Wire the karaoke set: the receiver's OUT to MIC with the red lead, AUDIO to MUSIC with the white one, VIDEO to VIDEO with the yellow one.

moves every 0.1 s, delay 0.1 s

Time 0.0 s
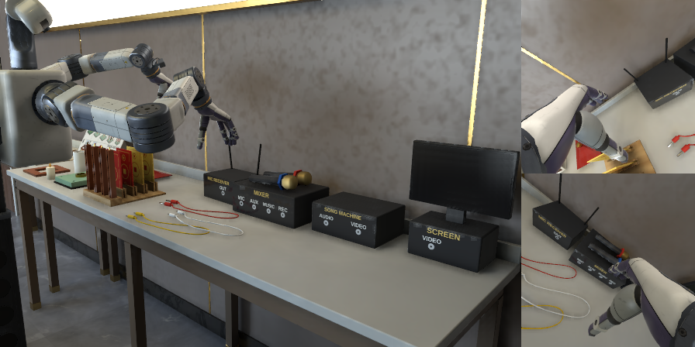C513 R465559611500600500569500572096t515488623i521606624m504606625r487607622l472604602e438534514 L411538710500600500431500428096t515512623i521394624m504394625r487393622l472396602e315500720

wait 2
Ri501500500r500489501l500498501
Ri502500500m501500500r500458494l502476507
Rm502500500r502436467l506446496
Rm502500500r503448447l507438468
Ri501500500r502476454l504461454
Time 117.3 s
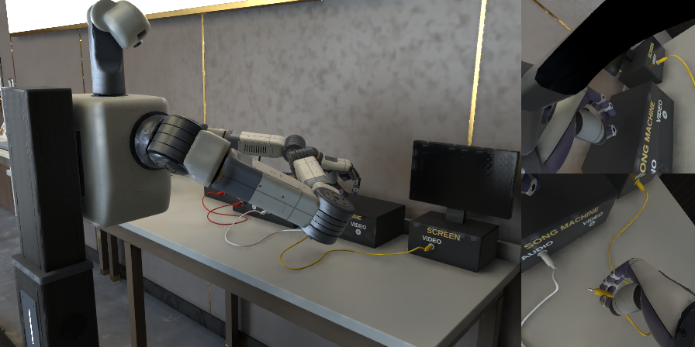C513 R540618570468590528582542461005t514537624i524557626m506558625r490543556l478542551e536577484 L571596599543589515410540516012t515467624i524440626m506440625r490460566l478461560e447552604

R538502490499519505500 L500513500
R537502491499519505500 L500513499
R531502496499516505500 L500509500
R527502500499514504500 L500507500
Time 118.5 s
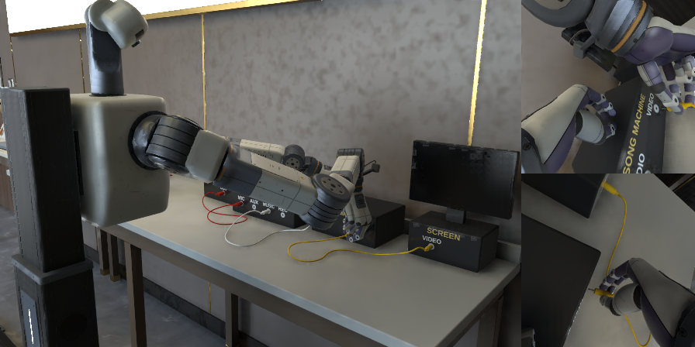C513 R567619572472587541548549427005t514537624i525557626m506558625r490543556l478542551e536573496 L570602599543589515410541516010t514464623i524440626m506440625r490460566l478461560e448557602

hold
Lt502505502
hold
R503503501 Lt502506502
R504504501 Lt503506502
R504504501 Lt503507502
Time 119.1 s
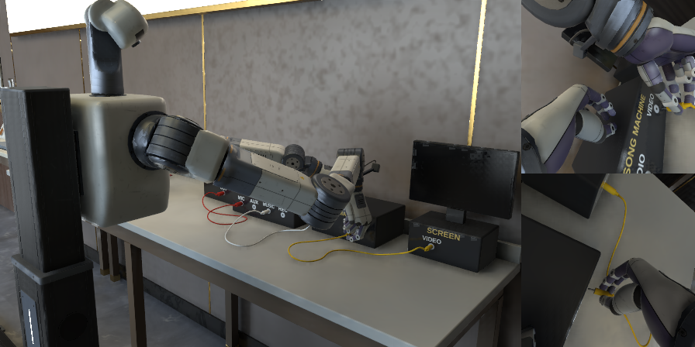C513 R567619572472587541548549428006t515537625i525557626m506558625r490543556l478542551e536573496 L571602599543589515410541516010t514464624i524440626m506440625r490460566l478461560e448557602

hold
Lt503507502
Lt503508502
hold
R502502501502502498500 Lt503509501
R502502501505504494500 Lt504509501
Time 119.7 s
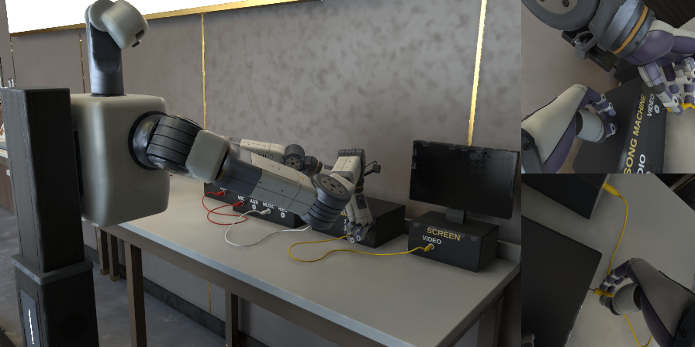C513 R568620573473587542548550428006t515537625i525557626m506558625r490543556l478542551e536573495 L571602599543589515410541516010t514465624i524440626m506440625r490460566l478461560e448557602

R503502502505504494500
R503501503
R504502504 Lt504509502
R505502504
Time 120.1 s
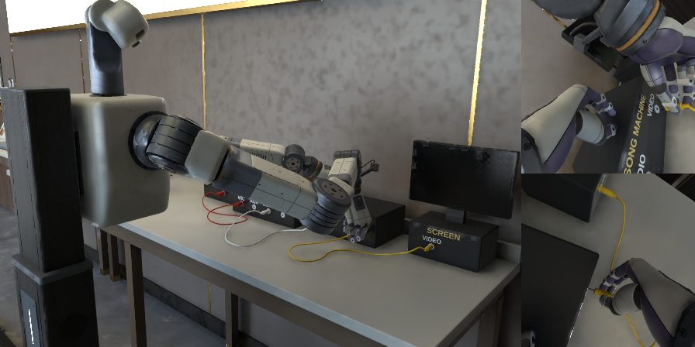C513 R568620574480586547548550428006t515537625i525557626m506558625r490543556l478542551e536574493 L571602599543589515410541516011t515466623i524440626m506440625r490460566l478461560e448557602

R506502504 Lt504510503
R506501505
R505501506
R505501507
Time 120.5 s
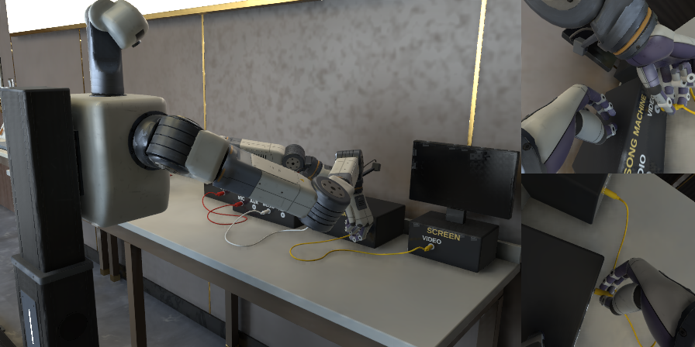C513 R570620575480586546548550428005t515537625i525557626m506558625r490543556l478542551e536574495 L571602599543589515410541516011t515466624i524440626m506440625r490460566l478461560e448557602

R506501507
R506500508i497488495m500494497 Lt504511503
R506501509
R506500510
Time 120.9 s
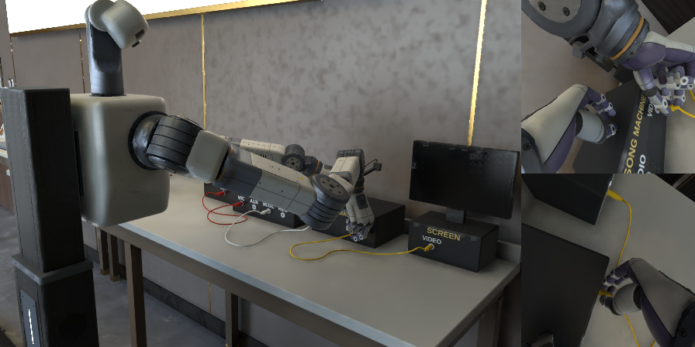C513 R571620576479586546548550428005t514537624i524557626m506558625r490543556l478542551e535573498 L571602599543589515410541516011t514466625i524440626m506440625r490460566l478461560e448557602

R508500511 Lt505511502
R509500512
R507500511
Rt504515495i498490497 Lt506512502
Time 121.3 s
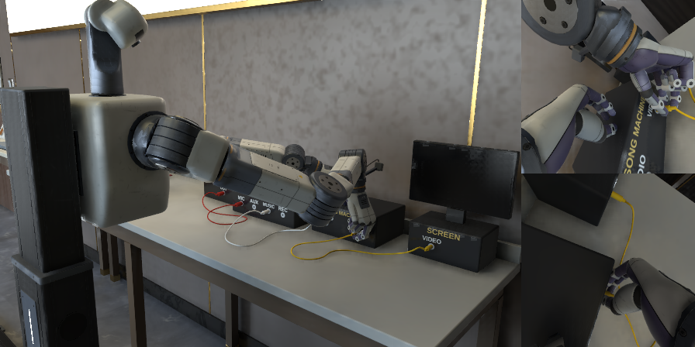C513 R573620578479587546548550427006t512538624i524557626m506561626r490543556l478542551e535572500 L571602599543589515410541516011t514466625i524440626m506440625r490460566l478461560e448557602

hold
R503500507
Rt508514495i498489496m499490496 Lt506512502
hold
R503500508
R504500508
Lt506513502
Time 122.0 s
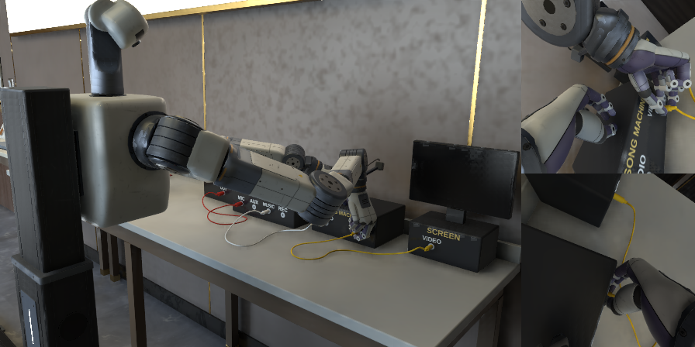C513 R573620578479587546548550428006t510539624i524558626m506561626r490543556l478542551e535572501 L571602599543589515410541516011t514466624i524440626m506440625r490460566l478461560e448557602

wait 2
Rt510514495m500489495
hold
R502501505
R501501503 Lt507513502
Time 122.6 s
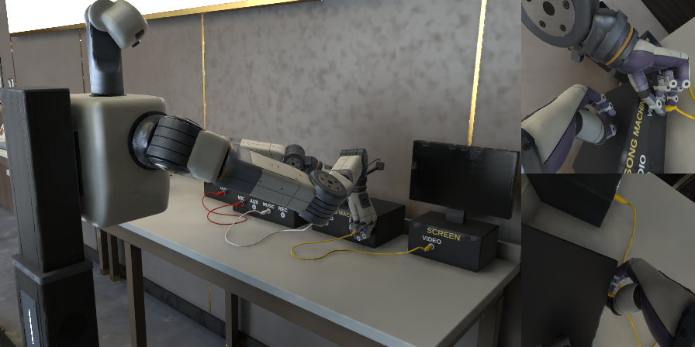C513 R573620578479586546548550428006t511539624i524558626m506561626r490543556l478542551e535572501 L571602599543589515410541516011t515466624i524440626m506440625r490460566l478461560e448557602

R501501501
R500501499
R500501499 Lt506513503
hold
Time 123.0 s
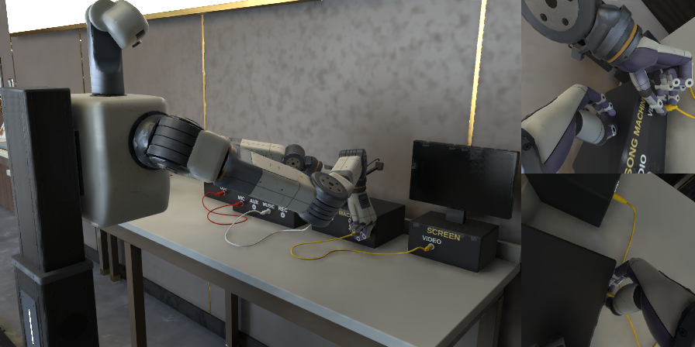C513 R573620578480586547548550428006t513538624i525557626m507561626r490543556l478542551e535573499 L571602599543589515410541516011t516466623i524440626m506440625r490460566l478461560e448557602

hold
R501501500t504509497i498493497m499494497 L499503499
R502498499t501502500i500499500m500499500 L497495497
R502491494500500500500t500499500i500502500m500502500 L495483495e495489512
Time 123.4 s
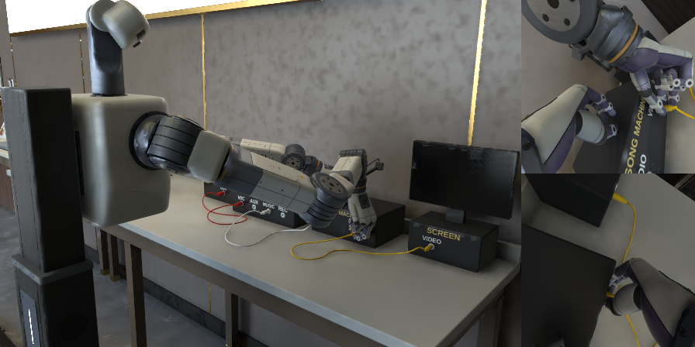C513 R573620578479586546548550428007t512536624i524557626m506560626r490543556l478542551e535573499 L571601599543589515410540516015t518470625i524440626m506440625r490460566l478461560e447556603

R499483488t501497500i500505500m500504500 L492472494e492483516
R489474482500496499500t501492500i500510500m500508500r500499501l500499501 L489466493t497496500
R479470479499492497500t501483500i500517500m500515500r500497503 L485466492t495490498
R475469477499488496500i499513500m500510500r500498506l500499504e508492470 L481469493t495489498
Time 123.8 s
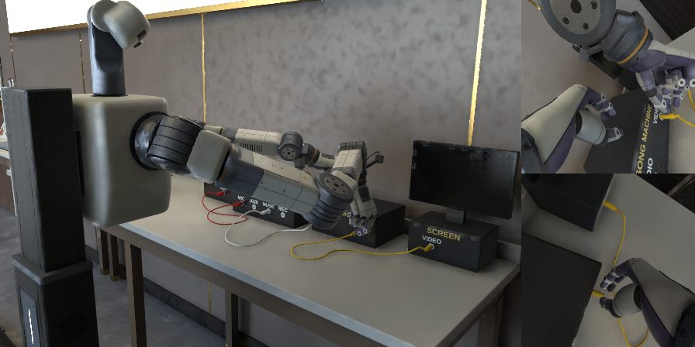C513 R570610571479587545553549431023t514529624i525567626m507569626r490541557l478541551e538571491 L566589596543589515410540516019t518474626i524440626m506440625r490460566l478461560e444550610

R474471478499487496500t501490500i499508499l500499503e507490470 L478471494t497493498
R475472478499484496500l501499506e509481470 L475474495
R475473479498482495500r500500502l500500503e509475470 L473476495
R476474478498482495500r500500502l500500503e508473471 L472477495
